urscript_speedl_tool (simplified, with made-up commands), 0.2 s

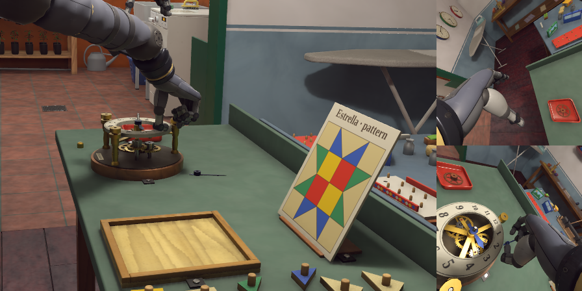R -78 338 1257, -1 100 -1, 66 1 75, 14, tips 17 26 106, 17 68 108, 7 43 74, -10 40 66, -21 39 60. L -175 121 1622, 0 100 0, -83 0 -56, 96, tips 15 12 123, 21 -106 124, 4 -106 125, -13 -107 122, -28 -104 102. Base. Camera 1230, 1 28 96, 100 -5 0

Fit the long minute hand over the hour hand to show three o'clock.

right: speedl(in_tool([-0.093, 0.064, 0.091, -0.04, 0.01, -0.87]), a=5)
right: rq_move(216)
right: set_thumb([0.000, 0.000, 0.000])
right: set_index([0.000, 0.000, 0.000])
right: set_middle([0.000, 0.000, 0.000])
right: set_ring([0.000, 0.000, 0.000])
right: set_little([0.000, 0.000, 0.000])
left: speedl(in_tool([0.000, 0.000, 0.000, 0.00, 0.00, 0.00]), a=5)
left: rq_move(0)
left: set_thumb([0.000, 0.000, 0.000])
left: set_index([0.000, 0.000, 0.000])
left: set_middle([0.000, 0.000, 0.000])
left: set_ring([0.000, 0.000, 0.000])
left: set_little([0.000, 0.000, 0.000])
set_base([0.000, 0.000, 0.00])
